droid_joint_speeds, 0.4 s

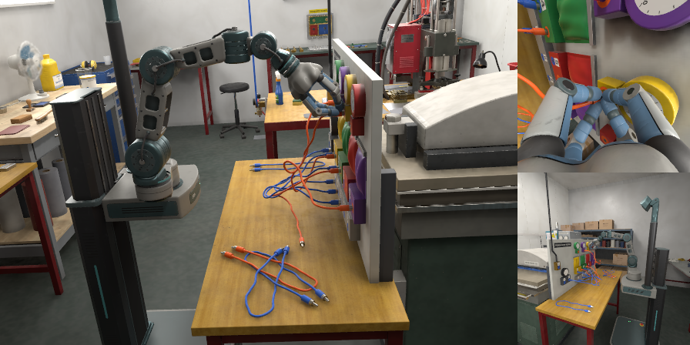R joints 79 -78 8 82 0 43 45, 643 -172 1202, 72 -1 -69, 48 -71 52, 3, tips 0 -17 153, 10 0 156, 0 5 155, -16 0 153. Torso joints 582. Base. Camera 523 -1462 1522, -8 93 -36, 100 6 -7

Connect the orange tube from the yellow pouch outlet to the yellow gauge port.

[0.04, -0.04, -0.06, 0.07, 0.00, -0.01, 0.00, 0.87, 0.000, -0.080, 0.049, 0.144, 0.000, 0.101, 0.000, 0.150, 0.101, -0.111, 0.000, 0.083, 0.000, 0.000, 0.000, 0.000]
